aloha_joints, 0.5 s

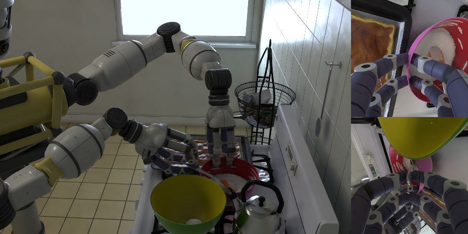R joints 85 -16 -81 88 39 -64 -109, 599 506 176, 50 68 -54, -50 -28 -82, 2, tips 29 -14 233, 29 14 234, -29 9 233, -29 -9 233. L joints 2 106 -2 111 -71 65 -13, 604 664 105, 29 -17 -94, 81 -49 34, 0, tips 29 10 234, 29 -11 234, -29 -11 233, -29 13 234. Torso joints 607. Camera 1507 -308 1038, -68 55 -48, 63 77 -1
[0.034, 1.856, -0.043, 1.937, -1.231, 1.127, -0.224, 0.00, 0.029, 0.010, 0.234, 0.029, -0.011, 0.234, -0.029, -0.011, 0.233, -0.029, 0.013, 0.234, 1.478, -0.273, -1.421, 1.543, 0.672, -1.110, -1.907, 0.01, 0.029, -0.014, 0.233, 0.029, 0.014, 0.234, -0.029, 0.009, 0.233, -0.029, -0.009, 0.233, 0.607]

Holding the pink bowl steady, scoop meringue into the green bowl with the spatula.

[0.037, 1.855, -0.044, 1.937, -1.232, 1.125, -0.225, 0.00, 0.030, -0.025, 0.213, 0.028, 0.039, 0.201, -0.030, 0.035, 0.205, -0.030, -0.034, 0.206, 1.441, -0.261, -1.448, 1.553, 0.605, -1.069, -1.880, 0.00, 0.029, 0.022, 0.213, 0.032, -0.033, 0.207, -0.029, -0.038, 0.203, -0.029, 0.036, 0.204, 0.607]
